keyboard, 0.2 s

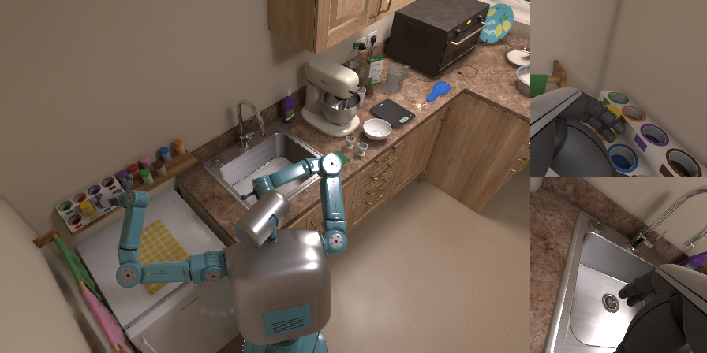R -111 1325 1046, 0 100 0, -19 0 98, 96, tips 15 -12 123, 21 106 124, 4 106 125. L -727 1211 997, -37 55 75, 90 0 45, 55, tips 15 -12 125, 22 -82 125, 4 -82 125. Base. Camera 2399, -5 75 66, 100 6 0

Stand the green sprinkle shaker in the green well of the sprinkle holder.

L> d29 w26 e4
